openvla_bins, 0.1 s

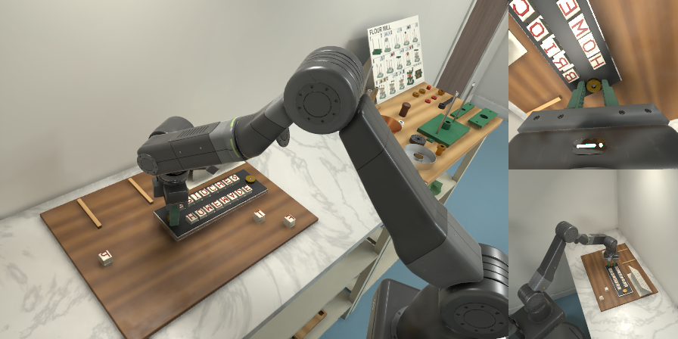R -196 109 966, -14 77 62, 33 63 -70, 31. Base. Camera 1588, 14 -76 -63

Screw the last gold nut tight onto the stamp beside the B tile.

128 128 128 134 95 101 72 128 128 128
